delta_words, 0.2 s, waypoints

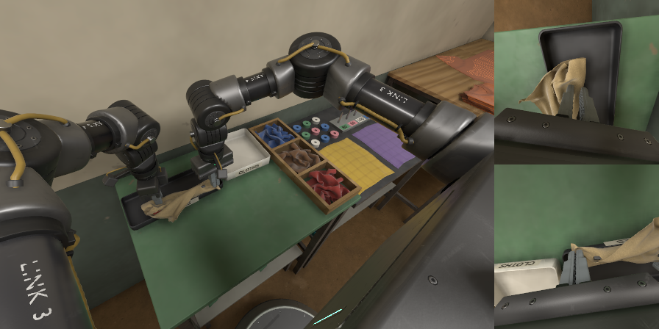R -75 551 426, 1 100 1, -80 1 -60, 2. L -242 573 377, 0 100 0, -26 0 97, 12. Base. Camera 615, 3 74 67, 100 -5 0

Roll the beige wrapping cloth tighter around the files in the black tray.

R right 10 up 4 away 4 open 2 L down 2 ccw 1 close 1 B499500500
